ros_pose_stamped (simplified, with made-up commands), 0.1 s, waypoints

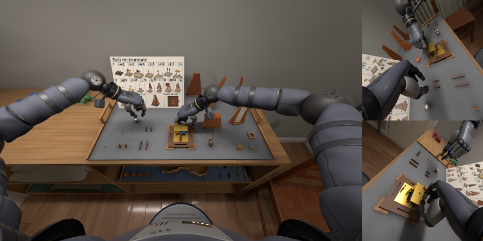R 523 -23 900, 0 -1 -100, 7 100 -1, 9, tips 17 30 106, 18 64 107, 6 43 74, -10 40 66, -22 39 60. L 533 203 967, 0 0 -100, -26 96 0, 7, tips 15 -31 124, 15 -63 125, 6 -44 74, -10 -40 66, -21 -39 60. Base. Head 0 50. Camera 127 0 1411, 64 0 -77, 0 -100 0
right_pose: {position: {x: 0.5235, y: -0.0227, z: 0.9000}, orientation: {x: -0.035, y: -0.999, z: 0.005, w: 0.001}}
right_gripper: {position: 0.0088}
right_thumb: {thumb_x: 0.0173, thumb_y: 0.0301, thumb_z: 0.1063}
right_index: {index_x: 0.0178, index_y: 0.0644, index_z: 0.1075}
right_middle: {middle_x: 0.0064, middle_y: 0.0434, middle_z: 0.0738}
right_ring: {ring_x: -0.0104, ring_y: 0.0401, ring_z: 0.0660}
right_little: {little_x: -0.0217, little_y: 0.0388, little_z: 0.0598}
left_pose: {position: {x: 0.5332, y: 0.2028, z: 0.9673}, orientation: {x: -0.133, y: 0.991, z: 0.000, w: 0.001}}
left_gripper: {position: 0.0069}
left_thumb: {thumb_x: 0.0149, thumb_y: -0.0312, thumb_z: 0.1245}
left_index: {index_x: 0.0152, index_y: -0.0627, index_z: 0.1255}
left_middle: {middle_x: 0.0059, middle_y: -0.0435, middle_z: 0.0741}
left_ring: {ring_x: -0.0098, ring_y: -0.0401, ring_z: 0.0657}
left_little: {little_x: -0.0213, little_y: -0.0389, little_z: 0.0597}
base: {forward: 0.0000, left: 0.0000, turn_left: 0.000}
head: {pan: 0.002, tilt: 0.873}

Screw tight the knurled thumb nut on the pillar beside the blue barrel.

right_pose: {position: {x: 0.5234, y: -0.0221, z: 0.8979}, orientation: {x: 0.253, y: -0.967, z: 0.001, w: 0.001}}
right_gripper: {position: 0.0083}
right_thumb: {thumb_x: 0.0173, thumb_y: 0.0303, thumb_z: 0.1063}
right_index: {index_x: 0.0179, index_y: 0.0635, index_z: 0.1076}
right_middle: {middle_x: 0.0064, middle_y: 0.0433, middle_z: 0.0734}
right_ring: {ring_x: -0.0104, ring_y: 0.0410, ring_z: 0.0659}
right_little: {little_x: -0.0215, little_y: 0.0387, little_z: 0.0599}
left_pose: {position: {x: 0.5337, y: 0.2030, z: 0.9670}, orientation: {x: -0.133, y: 0.991, z: -0.001, w: 0.002}}
left_gripper: {position: 0.0075}
left_thumb: {thumb_x: 0.0150, thumb_y: -0.0315, thumb_z: 0.1245}
left_index: {index_x: 0.0157, index_y: -0.0633, index_z: 0.1256}
left_middle: {middle_x: 0.0067, middle_y: -0.0428, middle_z: 0.0737}
left_ring: {ring_x: -0.0099, ring_y: -0.0402, ring_z: 0.0647}
left_little: {little_x: -0.0209, little_y: -0.0395, little_z: 0.0589}
head: {pan: 0.004, tilt: 0.872}
